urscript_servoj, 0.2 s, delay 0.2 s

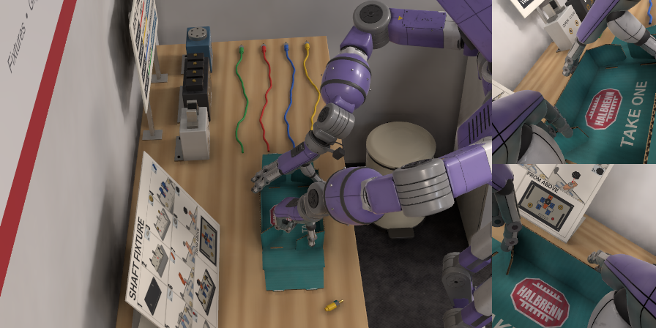R joints 112 15 -109 96 47 -57 90, 529 72 41, -2 11 -99, 98 20 1, 96, tips 16 -37 105, 27 143 97, 5 146 110, -18 145 98. L joints -35 130 27 109 75 -15 33, 508 220 58, 0 0 -100, -84 54 0, 53, tips 15 -1 124, 15 -94 125, 6 -44 74, -10 -40 66. Torso joints 457. Base. Camera 334 1500 1498, 15 -71 -68, -99 -16 -6
servoj([1.9571, 0.2674, -1.9079, 1.6754, 0.8259, -1.0031, 1.5702]) # right
rq_move(0) # right
set_thumb([0.016, -0.037, 0.105]) # right
set_index([0.027, 0.143, 0.097]) # right
set_middle([0.005, 0.146, 0.110]) # right
set_ring([-0.018, 0.145, 0.098]) # right
servoj([-0.6034, 2.2676, 0.4755, 1.9029, 1.3104, -0.2602, 0.5842]) # left
rq_move(114) # left
set_thumb([0.015, -0.001, 0.124]) # left
set_index([0.015, -0.094, 0.125]) # left
set_middle([0.006, -0.044, 0.074]) # left
set_ring([-0.010, -0.040, 0.066]) # left
set_torso([0.457])
set_base([0.000, 0.000, 0.0000])

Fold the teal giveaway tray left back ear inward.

servoj([1.9190, 0.2643, -1.9314, 1.6756, 0.7289, -0.9989, 1.6254]) # right
set_thumb([0.015, -0.037, 0.106]) # right
set_index([0.026, 0.143, 0.097]) # right
set_middle([0.005, 0.140, 0.115]) # right
set_ring([-0.017, 0.145, 0.097]) # right
servoj([-0.5106, 2.1943, 0.4635, 1.9833, 1.3037, -0.3498, 0.6150]) # left
rq_move(115) # left
set_thumb([0.016, -0.001, 0.124]) # left
set_index([0.015, -0.093, 0.125]) # left
set_base([0.000, 0.000, -0.0001])
